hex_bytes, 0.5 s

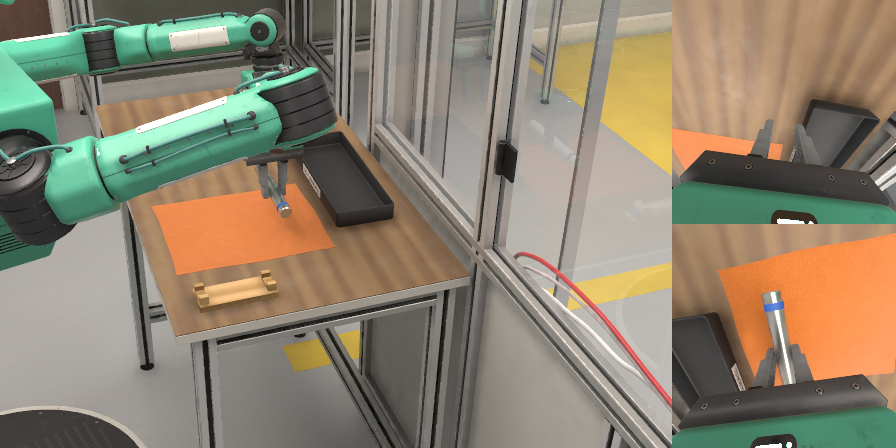R -106 957 1633, 1 100 0, -94 1 -33, 23. L -121 945 1881, 6 98 -20, 95 0 32, 31. Base. Camera 1826, 1 53 84, 100 -2 0

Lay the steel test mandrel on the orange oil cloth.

88B8388E8800800800FFF800800800800800800B77800800800
